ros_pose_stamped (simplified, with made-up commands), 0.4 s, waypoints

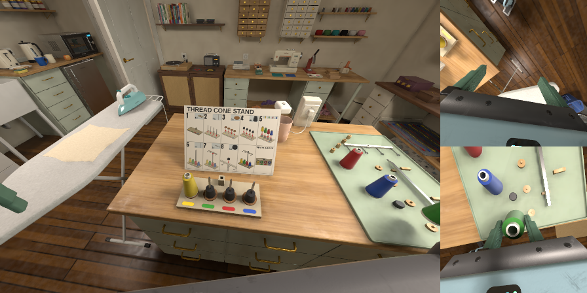R 278 -699 164, 31 -9 -95, -23 -97 2, 44. L 280 396 310, 0 0 -100, -43 90 0, 110. Base. Camera 147 -8 565, 74 -7 -67, -10 -100 0
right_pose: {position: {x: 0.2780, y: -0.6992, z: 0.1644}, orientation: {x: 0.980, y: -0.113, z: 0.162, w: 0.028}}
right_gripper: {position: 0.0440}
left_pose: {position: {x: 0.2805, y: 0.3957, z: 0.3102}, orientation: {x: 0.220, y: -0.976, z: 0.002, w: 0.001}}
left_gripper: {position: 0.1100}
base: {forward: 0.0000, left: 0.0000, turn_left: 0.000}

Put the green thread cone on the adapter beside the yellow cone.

right_pose: {position: {x: 0.3406, y: -0.5603, z: 0.1855}, orientation: {x: 0.980, y: -0.113, z: 0.163, w: 0.027}}
right_gripper: {position: 0.0340}
left_pose: {position: {x: 0.2805, y: 0.3956, z: 0.3112}, orientation: {x: 0.220, y: -0.976, z: 0.002, w: 0.001}}
base: {forward: 0.0000, left: -0.0001, turn_left: 0.000}
